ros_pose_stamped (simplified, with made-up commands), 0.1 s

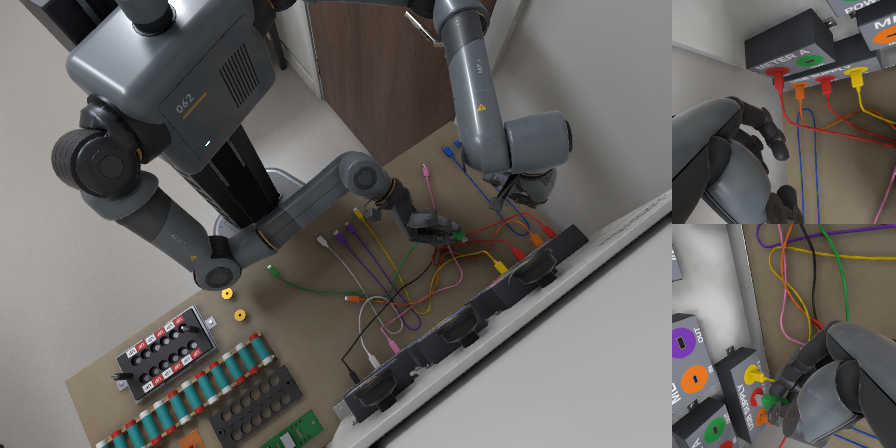R 590 71 138, 93 36 2, 12 -26 -96, 2, tips 16 37 122, 24 56 124, 6 54 124, -13 42 56. L 622 169 210, -47 14 -87, -86 -29 42, 13, tips 17 -26 108, 26 -67 109, 6 -44 75, -13 -40 67. Base. Camera 587 -229 911, -25 23 -94, 82 56 -8
right_pose: {position: {x: 0.5904, y: 0.0708, z: 0.1382}, orientation: {x: -0.629, y: 0.305, z: -0.485, w: 0.525}}
right_gripper: {position: 0.0024}
right_thumb: {thumb_x: 0.0164, thumb_y: 0.0365, thumb_z: 0.1224}
right_index: {index_x: 0.0243, index_y: 0.0563, index_z: 0.1243}
right_middle: {middle_x: 0.0056, middle_y: 0.0545, middle_z: 0.1241}
right_ring: {ring_x: -0.0135, ring_y: 0.0419, ring_z: 0.0564}
left_pose: {position: {x: 0.6220, y: 0.1692, z: 0.2099}, orientation: {x: 0.767, y: -0.589, z: -0.239, w: 0.091}}
left_gripper: {position: 0.0127}
left_thumb: {thumb_x: 0.0174, thumb_y: -0.0260, thumb_z: 0.1079}
left_index: {index_x: 0.0257, index_y: -0.0665, index_z: 0.1089}
left_middle: {middle_x: 0.0056, middle_y: -0.0438, middle_z: 0.0754}
left_ring: {ring_x: -0.0131, ring_y: -0.0401, ring_z: 0.0672}
base: {forward: 0.0000, left: 0.0000, turn_left: 0.000}

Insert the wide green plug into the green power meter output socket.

right_pose: {position: {x: 0.6369, y: 0.1029, z: 0.1430}, orientation: {x: -0.614, y: 0.337, z: -0.449, w: 0.555}}
right_gripper: {position: 0.0000}
right_thumb: {thumb_x: 0.0220, thumb_y: 0.0720, thumb_z: 0.1032}
right_index: {index_x: 0.0224, index_y: 0.0355, index_z: 0.1144}
right_middle: {middle_x: 0.0056, middle_y: 0.0372, middle_z: 0.1133}
right_ring: {ring_x: -0.0133, ring_y: 0.0419, ring_z: 0.0563}
left_pose: {position: {x: 0.6269, y: 0.1795, z: 0.2108}, orientation: {x: 0.756, y: -0.601, z: -0.247, w: 0.079}}
left_gripper: {position: 0.0128}
left_thumb: {thumb_x: 0.0175, thumb_y: -0.0259, thumb_z: 0.1079}
left_index: {index_x: 0.0257, index_y: -0.0667, index_z: 0.1090}
left_middle: {middle_x: 0.0056, middle_y: -0.0439, middle_z: 0.0755}
left_ring: {ring_x: -0.0131, ring_y: -0.0401, ring_z: 0.0673}
base: {forward: 0.0001, left: 0.0000, turn_left: 0.000}
